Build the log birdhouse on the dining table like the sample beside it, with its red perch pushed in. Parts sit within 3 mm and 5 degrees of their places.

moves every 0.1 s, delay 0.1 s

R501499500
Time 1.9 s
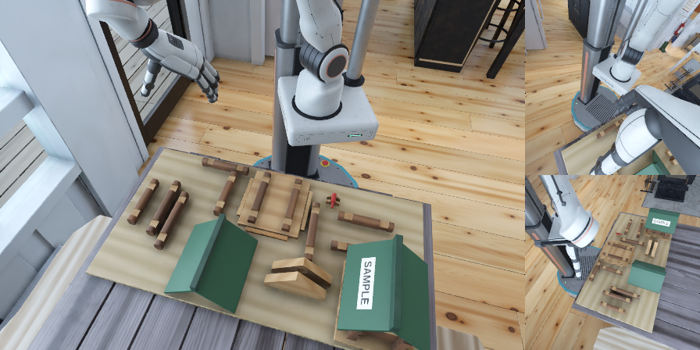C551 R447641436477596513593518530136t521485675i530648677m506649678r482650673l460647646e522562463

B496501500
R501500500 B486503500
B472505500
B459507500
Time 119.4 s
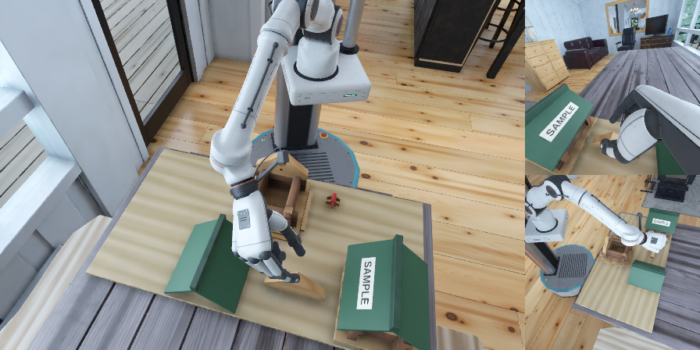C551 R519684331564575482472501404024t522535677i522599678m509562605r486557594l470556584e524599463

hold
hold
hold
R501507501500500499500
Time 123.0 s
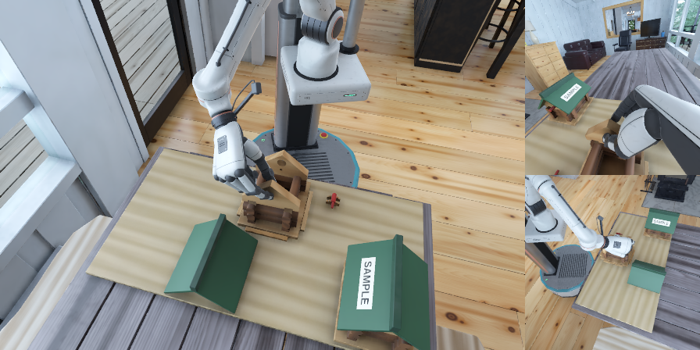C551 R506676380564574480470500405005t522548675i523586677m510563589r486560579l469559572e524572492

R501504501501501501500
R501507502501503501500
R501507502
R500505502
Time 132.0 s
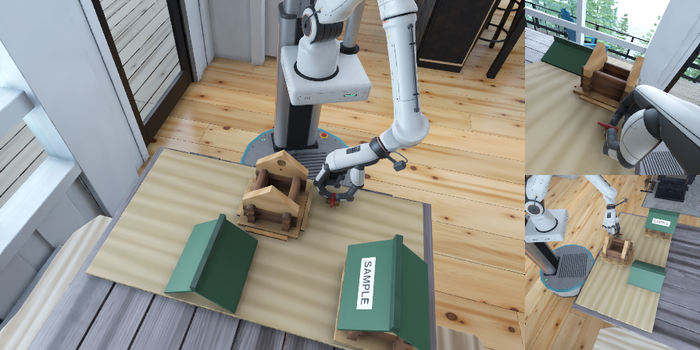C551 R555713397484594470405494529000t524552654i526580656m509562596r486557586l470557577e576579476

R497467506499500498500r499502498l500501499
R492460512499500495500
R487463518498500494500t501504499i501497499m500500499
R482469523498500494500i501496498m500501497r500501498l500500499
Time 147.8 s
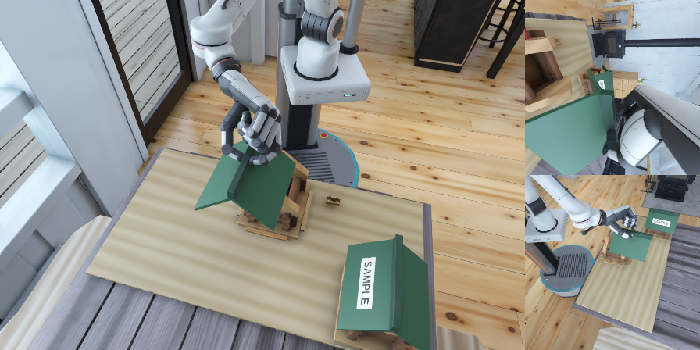C551 R493643372476561424596500470001t524550654i526582657m509564589r485560580l469560572e534563505

R525521530
R525527530
R523533528
R521537526
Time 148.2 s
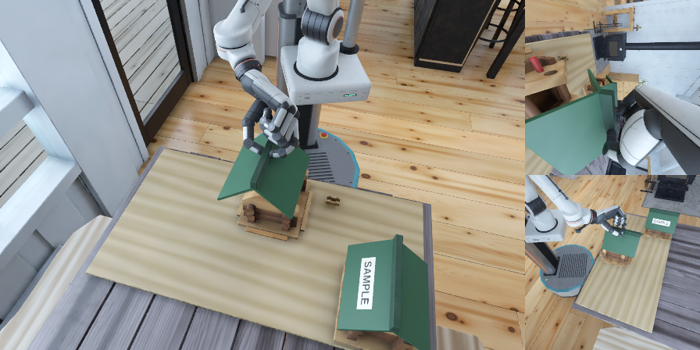C551 R504652385476561424596500470001t524550654i526582657m509564589r485560580l469560572e541559513

R514531517
R508522509
R502510503
hold
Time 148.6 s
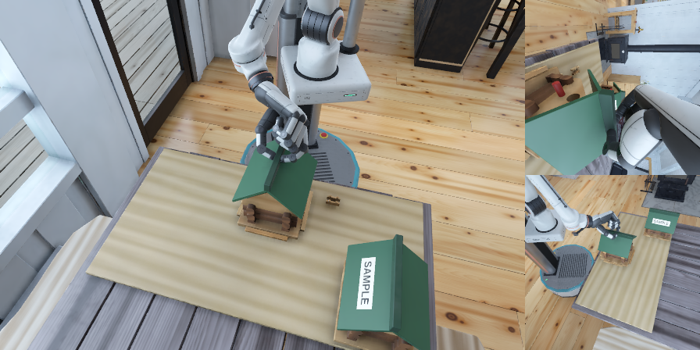C551 R511666392477561424596500471001t524550654i526582657m509564589r485560580l469560572e542559513

R500499501
hold
hold
hold
hold
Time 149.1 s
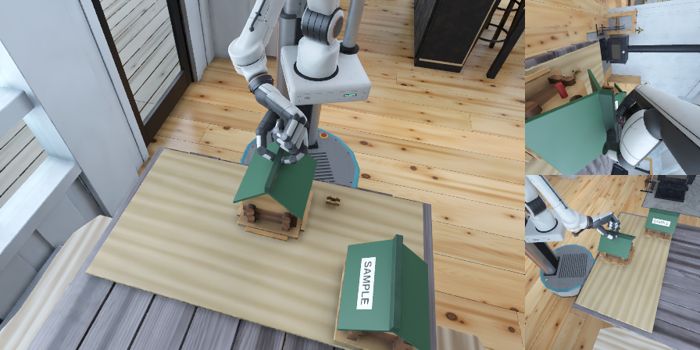C551 R511667393477561424596500471001t524550654i526582657m509564589r485560580l469560572e541559513

R499500500
hold
R500499501
hold
hold
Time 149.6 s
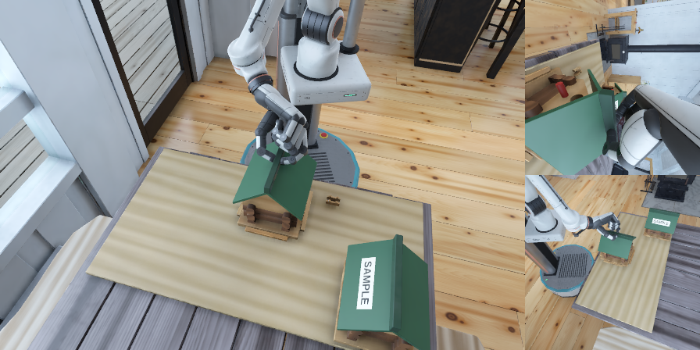C551 R511667392477561424596500471001t524550654i526582657m509564589r485560580l469560572e541559513

R500503500501499500500
R501506500502498501500
R501505501
R500502501
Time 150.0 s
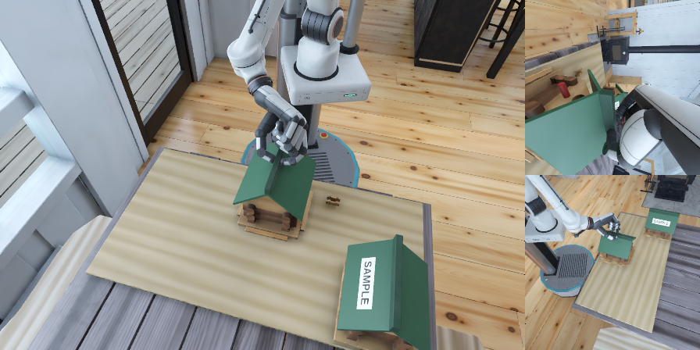C551 R511668392478562425596500472001t524550654i526582657m509564589r485560580l469560572e540559512

R500501501
R500502501
R500503501
R500504501
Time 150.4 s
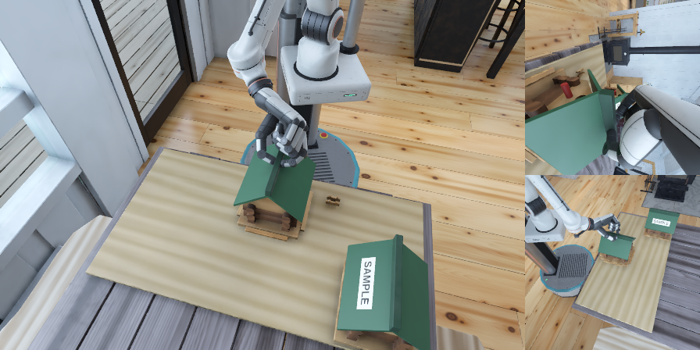C551 R511670392478562425596501473001t524550654i526582657m509564589r485560580l469560572e540559511

R500504501
R500504501
hold
hold
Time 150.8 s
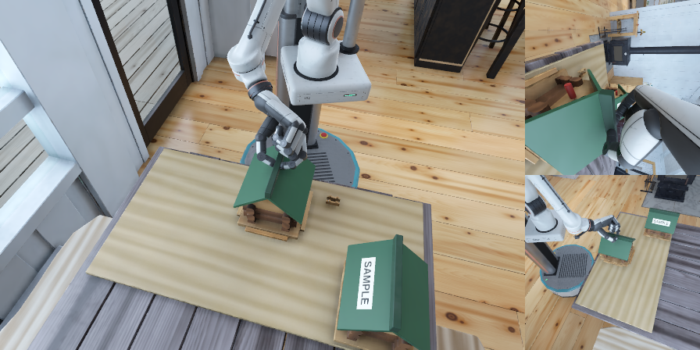C551 R511672392478562425596501473001t524550654i526582657m509564589r485560580l469560572e539560510

hold
Rt503516493i503484491r500501499
Rt501505498i501494498
Rt500499500i500501500r500499500
Rt500499500r500499500
Rt500498500i500502500
Rt500498500i500502500
Rt500494500i499506500m500499502r500500502l500499502
Rt500493500i499508499m500499508r500499505l501496504
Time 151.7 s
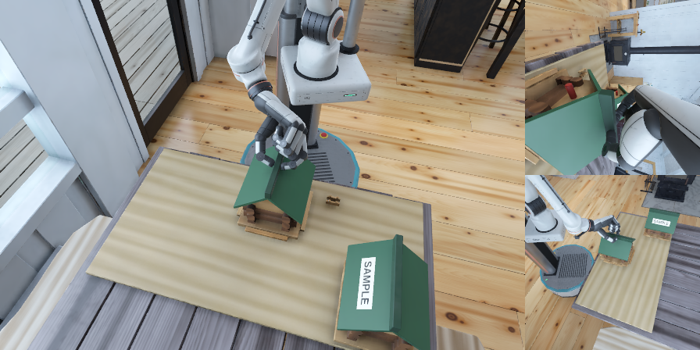C551 R511672393478562425596501473006t525547655i525584657m509564589r486559580l469560572e539560510

Rt500496500i499506500m500499508l501497507
Ri500502500m500500509r500498509l502496506
Rm500499507r500499507l501499507
Rm500499507r500499506
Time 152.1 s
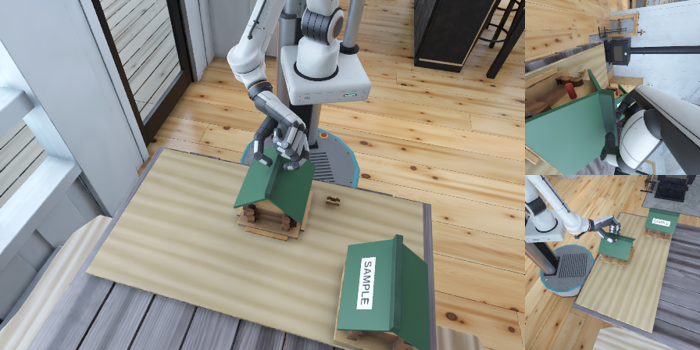C551 R511672393478562425596501473014t524542655i524592657m509563598r486558586l469556579e539560510

Rm500500503r500500503l500501504
Rm500500502r500500503
hold
hold
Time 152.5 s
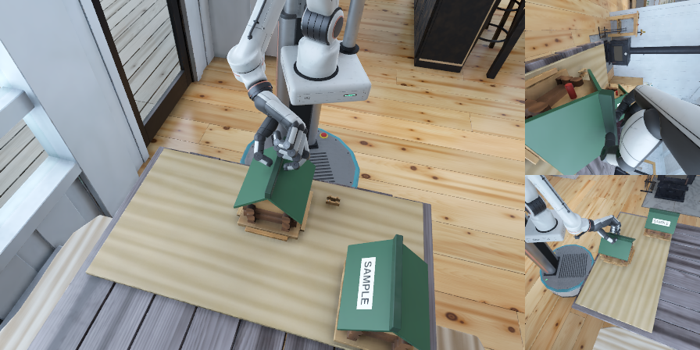C551 R511672393478562425596501473013t524542655i525591657m509562605r486557594l470556585e539560510

R501494500t499495500i499505500
R501487501t498489501i498511501
R501477503t496487508i497513507
R501470505i498509508
R502463510
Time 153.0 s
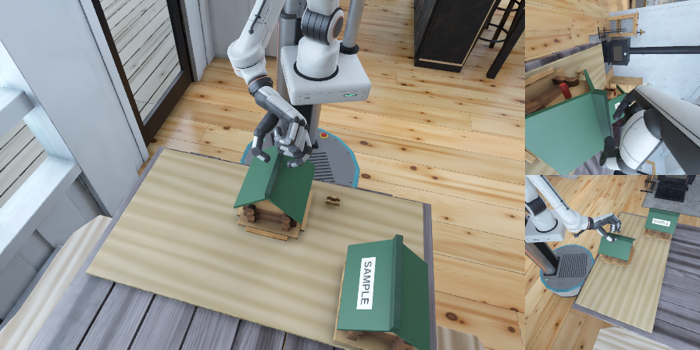C551 R511667393478562425596501473028t522532657i523602660m509562605r486557594l470556585e541559513

R504461516t500499502
R506465520t500499501
R506469521
R505478518t501499500
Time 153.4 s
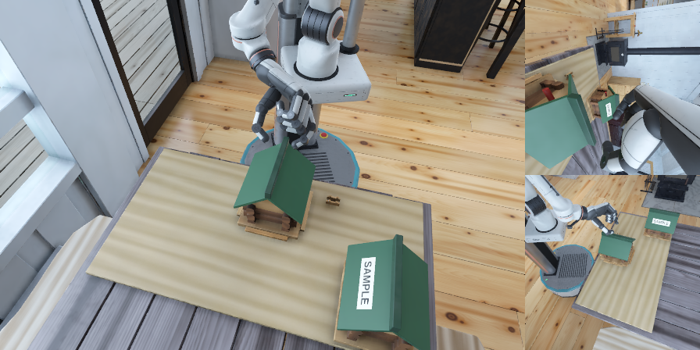C551 R513651399478562425596501472035t521528663i522606665m509562605r486557594l470556585e549556524

R503486513
R502494507
hold
hold
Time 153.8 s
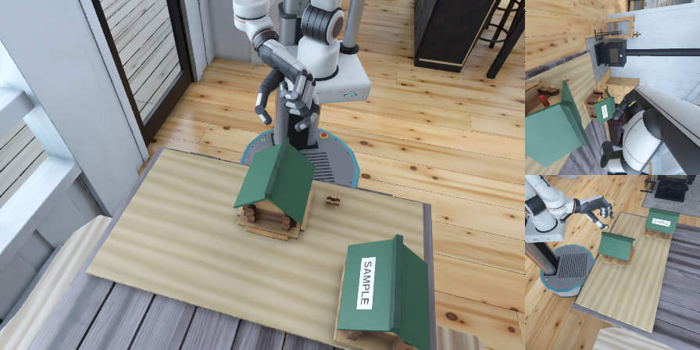C551 R514645405478562425596501472036t522527663i522606665m509562605r486557594l470556585e555555531

hold
hold
hold
hold
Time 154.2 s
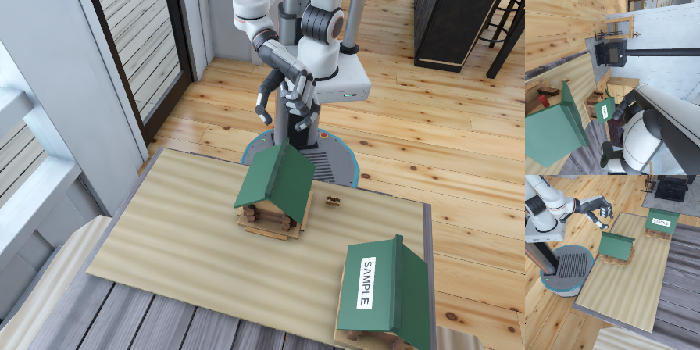C551 R515645405478562425596501472036t522527663i522606665m509562605r486557594l470556585e554555531

hold
hold
hold
hold
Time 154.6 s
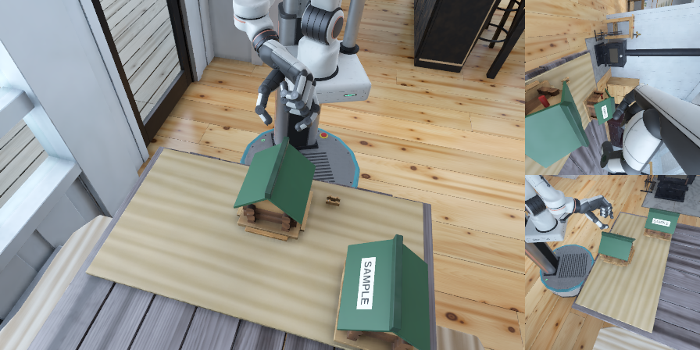C551 R515645405478562425596501473036t522527663i522606665m509562605r486557594l470556585e554555531

done
